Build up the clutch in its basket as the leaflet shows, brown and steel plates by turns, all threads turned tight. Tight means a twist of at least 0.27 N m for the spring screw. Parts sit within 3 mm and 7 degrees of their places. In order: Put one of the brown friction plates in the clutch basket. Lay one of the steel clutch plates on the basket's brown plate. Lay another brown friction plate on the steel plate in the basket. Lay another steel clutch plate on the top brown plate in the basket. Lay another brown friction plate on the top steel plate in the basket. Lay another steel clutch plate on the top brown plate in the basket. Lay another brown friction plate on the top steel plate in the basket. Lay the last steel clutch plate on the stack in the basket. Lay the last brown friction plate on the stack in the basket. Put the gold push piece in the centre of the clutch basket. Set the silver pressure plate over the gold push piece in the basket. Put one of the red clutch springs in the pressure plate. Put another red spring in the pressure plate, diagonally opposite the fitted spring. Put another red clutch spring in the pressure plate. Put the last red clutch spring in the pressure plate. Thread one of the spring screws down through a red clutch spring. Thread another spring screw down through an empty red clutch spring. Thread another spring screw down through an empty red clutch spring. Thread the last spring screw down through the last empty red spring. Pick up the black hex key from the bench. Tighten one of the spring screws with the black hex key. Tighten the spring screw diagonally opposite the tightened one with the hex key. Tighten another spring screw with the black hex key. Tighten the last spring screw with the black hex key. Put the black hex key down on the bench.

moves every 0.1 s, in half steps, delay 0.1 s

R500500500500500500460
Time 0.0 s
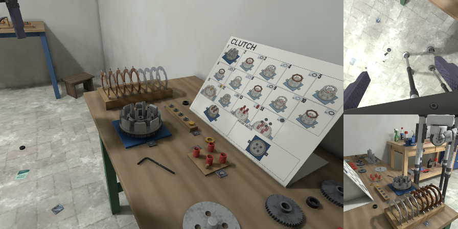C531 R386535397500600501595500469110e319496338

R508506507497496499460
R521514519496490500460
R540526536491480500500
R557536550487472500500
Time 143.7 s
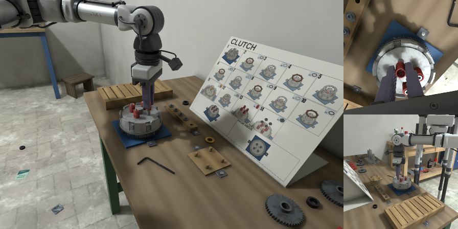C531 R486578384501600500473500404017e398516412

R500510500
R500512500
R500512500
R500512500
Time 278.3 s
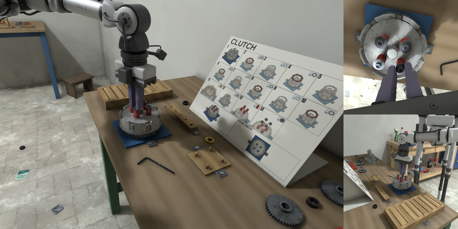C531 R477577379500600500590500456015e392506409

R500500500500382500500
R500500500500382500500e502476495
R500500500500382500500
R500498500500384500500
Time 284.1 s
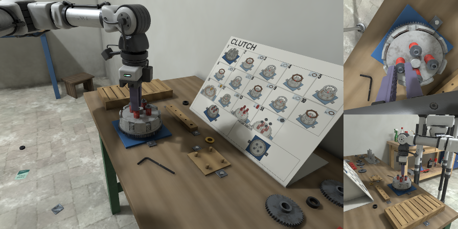C531 R477577379501600500516500599015e392523412

R501502502500408500500e496492500
R500502500502386499500
R500500500502384499500
R500498500500382500500e502488499
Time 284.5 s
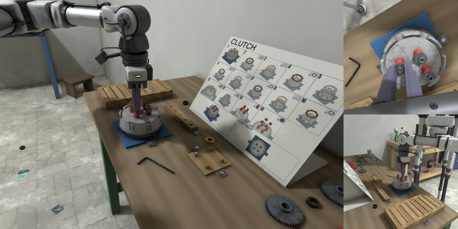C531 R477577379501600501455500590015e391521411

R500500500500382500500
R500500500500382500500
R500500500500382500500e502492499
R500500500500382500500
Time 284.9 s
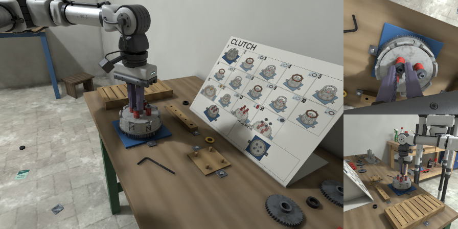C531 R477577379501600500404501530015e391519411

R500500500500382500500e499482498
R500500500500382500500
R500500500500380500500
R500500500500382500500e504488498
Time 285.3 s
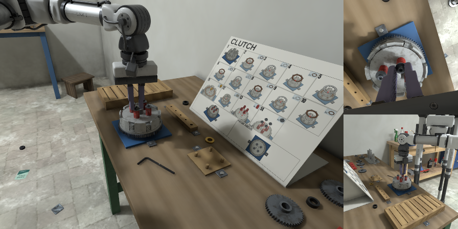C531 R477577379500600500413501451015e391517411

R500500500500382500500
R500500500500382500500e501480497
R500500500500382500500
R500500500501382502500
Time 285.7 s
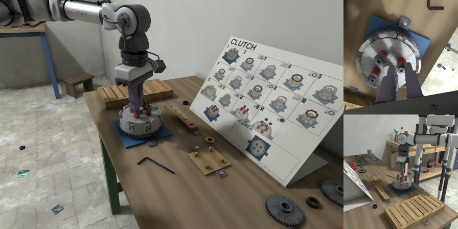C531 R477577379501600500476500403015e391514411

R500500500500382500500e503482496
R500500500500382500500
R500500500500382500500
R500500500500382500500e503482496
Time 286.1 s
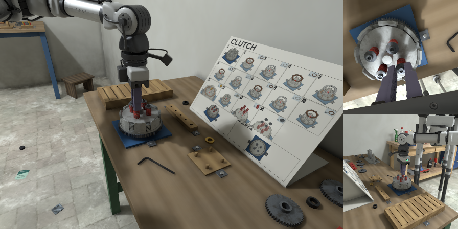C531 R477577379500600500554500416015e391511410

R500500500500382500500
R500498500500382500500e502476495
R500500500500382500500
R500500500500382500500e504476494
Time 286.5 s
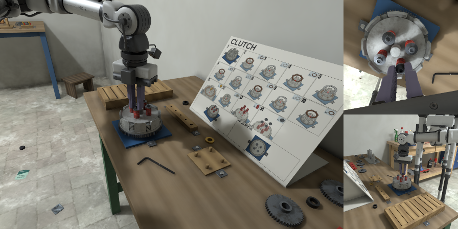C531 R477577379500600500598500482015e392506410

R500500500500380500500
R500500500500380500500
R500500500502392499500e504478494
R500500500502432499500
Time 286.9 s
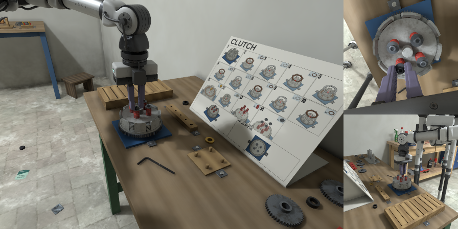C531 R477577379500600500581500559015e392502409

hold
hold
R500500500498500501485
hold
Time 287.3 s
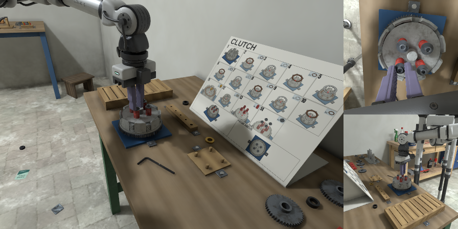C531 R477577379501600500567499574015e392501408

R500500500500500500500
hold
hold
hold
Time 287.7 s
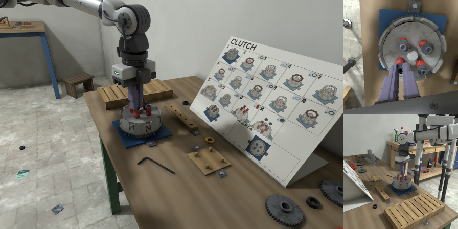C531 R477577379500600500567500574009e392501408

hold
R501500502500528500500
R501500502500572500500e497512504
R501500502500606500500
R501500502500618500500e498520505
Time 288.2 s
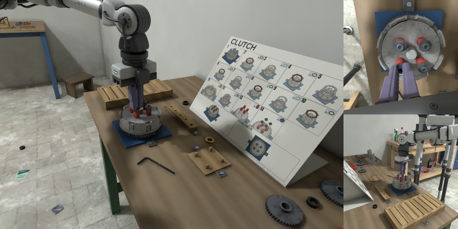C531 R477577379500600500586500551009e392503409

R501500502500618500500
R501500502500618500500e498520505
R501500502500618500500
R501500502500620500500e497516504
